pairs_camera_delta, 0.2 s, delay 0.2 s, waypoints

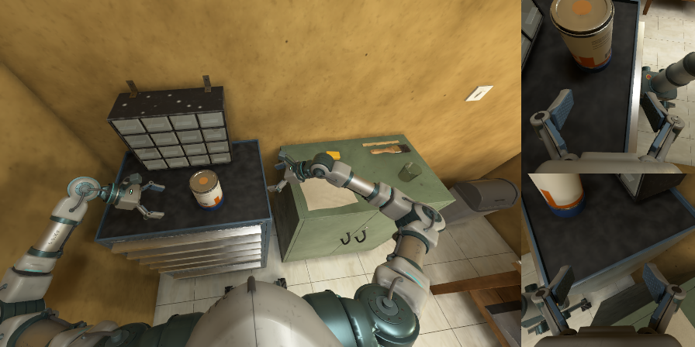R 48 18 797, -70 20 69, 30 -80 53, 96. L -345 100 702, 68 27 68, 25 79 -56, 96. Base. Head -8 54. Camera 992, 0 -59 -81

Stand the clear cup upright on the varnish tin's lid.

R: position x=+52 y=-2 z=+6 rotation rx=+0.4 ry=+4.6 rz=+7.1 | L: position x=+0 y=+0 z=+1 rotation rx=-0.2 ry=+0.0 rz=+0.4 | base forward=+0 left=+0 turn_left=+0.0 | head pan=+0.1 tilt=+0.0
